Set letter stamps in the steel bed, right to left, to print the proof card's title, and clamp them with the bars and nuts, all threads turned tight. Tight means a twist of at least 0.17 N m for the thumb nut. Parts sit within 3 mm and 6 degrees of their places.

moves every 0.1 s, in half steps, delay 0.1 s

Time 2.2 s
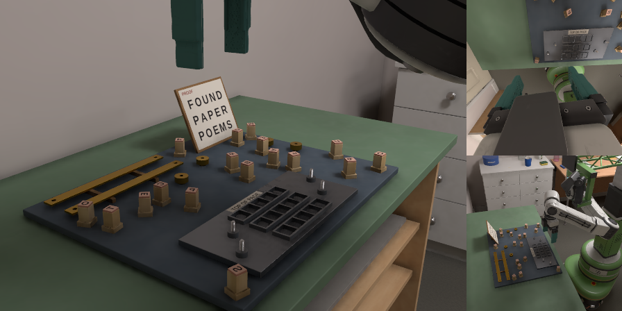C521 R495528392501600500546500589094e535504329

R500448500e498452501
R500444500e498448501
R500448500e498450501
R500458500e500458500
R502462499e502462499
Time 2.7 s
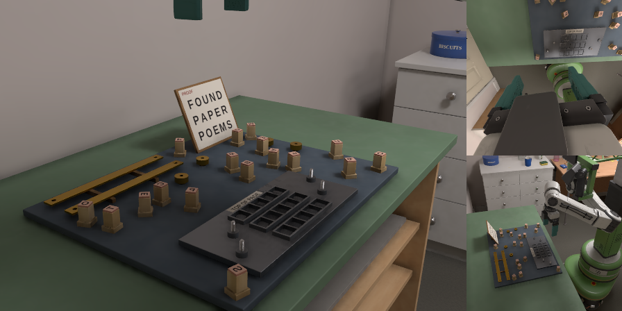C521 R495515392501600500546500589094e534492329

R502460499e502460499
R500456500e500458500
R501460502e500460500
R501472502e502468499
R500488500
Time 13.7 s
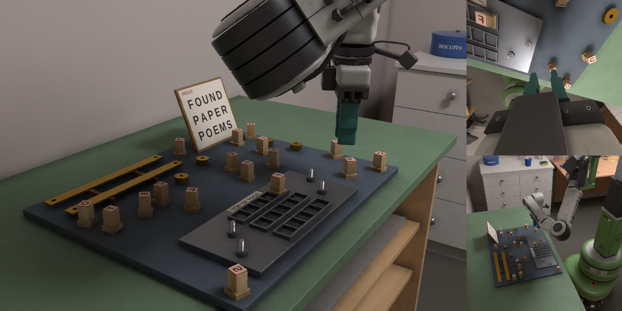C521 R551575459500600500517500599028e508522387

R579528551500578500500e494506618
R549526533502548499500
R524520516502524499500
hold
hold
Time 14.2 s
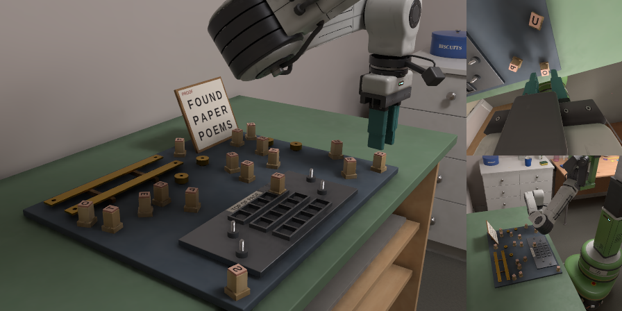C521 R568582469500600499569500573028e507524412

hold
R498512501500498500500
R497524499
R499528498500498500500
R499526498
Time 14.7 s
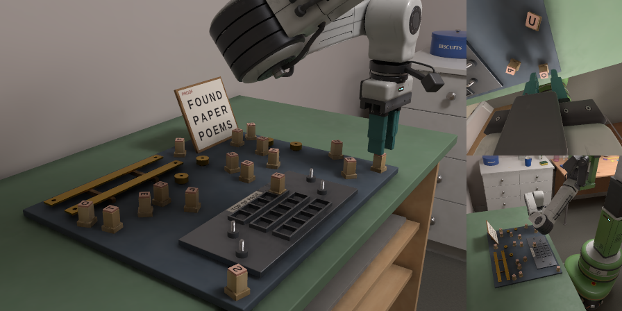C521 R568585470500600499569500572028e508525412

R500516500
hold
R500500500
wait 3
R500500500500500500472
hold
hold
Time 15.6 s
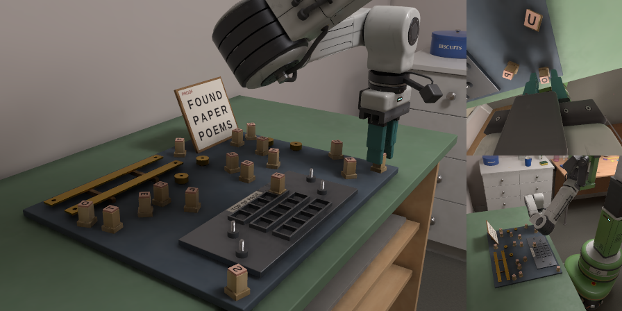C521 R567589470500600500568500573028e508526411

hold
hold
hold
hold
Re513518486
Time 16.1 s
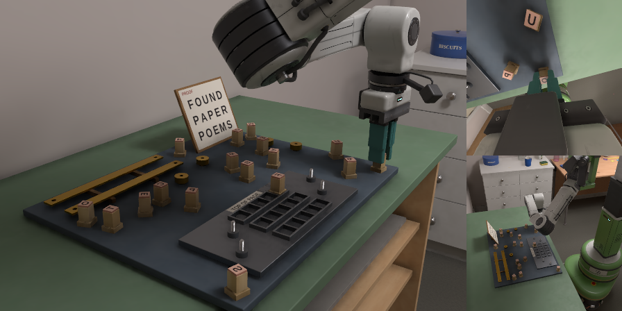C521 R567589470500600500568500573016e508526411

Re524532474
R500498500e526534476
R500484500e507508495
R497466497500502500500e488484507
R480442485500518500500
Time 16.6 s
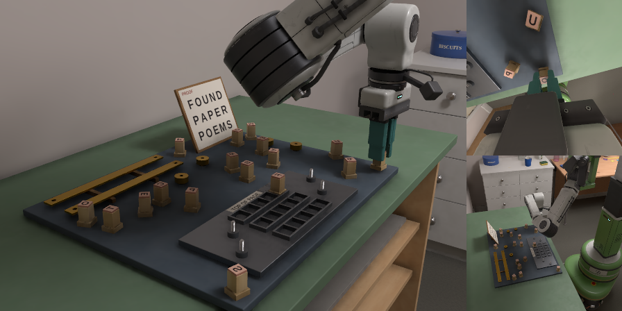C521 R567586469500600500569500573016e512531407

R456426469500534500500
R435426454500550500500
R422436445500560500500
R414446437498568501500
R411452434498570501500e479394391
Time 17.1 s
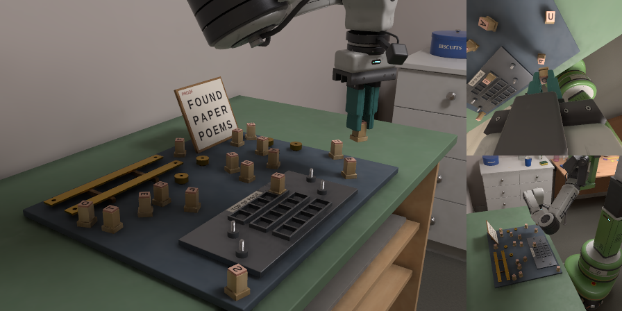C521 R552569459500600500592500540016e500512397

R409456435500572500500e498396385
R406462434500574500500
R409474435501572502500e530422389
R413484440501568502500e551480391
R420510445501562502500e554510409
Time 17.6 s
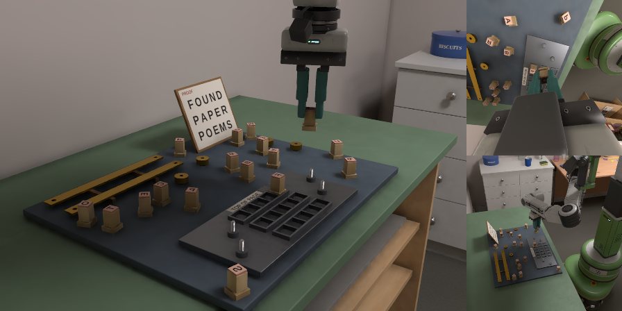C521 R528559442500600500597500476016e501485368

R428548450498556501500e539510440
R450580465498542501500
R474598481501522502500
R492590492501508502500
R499564498
